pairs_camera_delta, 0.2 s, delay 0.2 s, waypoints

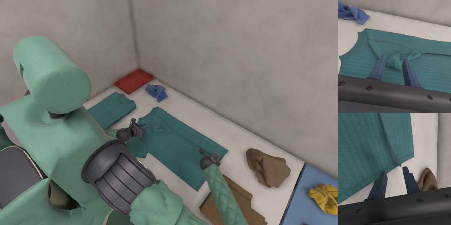R 305 301 1176, 46 11 88, 48 -87 -14, 35. L -157 96 1313, 63 -22 75, 72 53 -45, 35. Base. Camera 1124, 0 -68 -73

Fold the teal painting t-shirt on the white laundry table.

R: position x=+4 y=-6 z=+3 rotation rx=-4.2 ry=-2.8 rz=+2.6 | L: position x=+12 y=-3 z=+6 rotation rx=+0.6 ry=-0.6 rz=+16.4 | base forward=+0 left=-1 turn_left=+0.0
